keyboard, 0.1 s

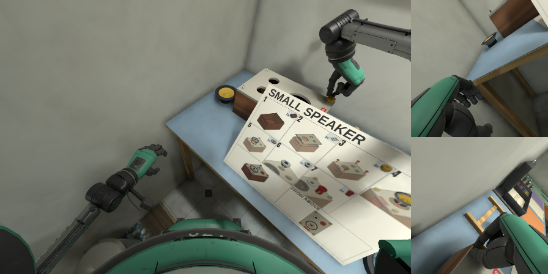R 453 371 436, 1 100 0, 89 -1 -45, 0, tips 15 39 125, 17 52 126, 6 43 74, -10 41 66, -21 39 59. L -176 534 247, 15 91 39, -35 41 -84, 46, tips 15 -17 124, 21 -77 125, 4 -77 125, -13 -77 121, -27 -79 109. Base. Head 0 50. Camera 528, -1 83 56, 100 1 0

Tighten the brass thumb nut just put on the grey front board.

R> d1 e4 thumb 1 5 -2 index 1 -5 -2 middle 0 0 -2 ring 0 0 -2 little 0 0 -2
